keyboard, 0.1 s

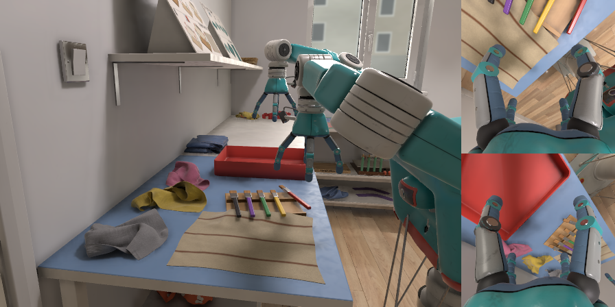R 155 142 1100, 0 100 0, -17 0 -98, 126, tips 0 -73 123, 72 0 123, 0 72 123, -72 0 123. L 176 208 702, 0 100 0, 19 0 98, 123, tips 0 69 123, 68 0 123, 0 -68 123, -68 0 123. Base. Camera 371, 0 24 97, 100 0 0

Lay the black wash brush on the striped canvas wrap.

R> a1 L> a6 f2 w6 e1 x19 thumb 0 -4 1 index -11 0 2 middle 0 11 2 ring 11 0 2
